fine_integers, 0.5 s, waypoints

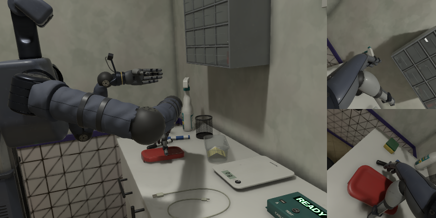R 474 -20 889, -6 0 -100, 1 100 0, 96, tips 15 -25 116, 21 116 118, 4 117 119, -13 116 116, -28 112 96. L 522 177 1175, 74 -67 2, -67 -74 4, 96, tips 15 12 123, 21 -106 124, 4 -106 125, -13 -107 122, -28 -104 102. Camera 202 -1037 1300, 27 93 -23, 95 -29 -7
47408,-1976,88866,-116,-30819,6,9600,1468,-2512,11593,2086,11632,11837,417,11716,11946,-1281,11649,11568,-2832,11193,9626,52184,17743,117473,17692,-6382,17841,9600,1503,1195,12310,2112,-10563,12425,394,-10616,12531,-1257,-10692,12153,-2816,-10437,10222

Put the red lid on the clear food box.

47456,-1961,86788,-116,-30818,6,9600,1468,-2012,11793,2079,10799,12216,419,11014,12326,-1280,11071,11948,-2840,10861,9979,52158,17762,117464,17689,-6380,17844,9600,1503,1195,12310,2112,-10563,12425,394,-10616,12531,-1257,-10692,12153,-2815,-10437,10222
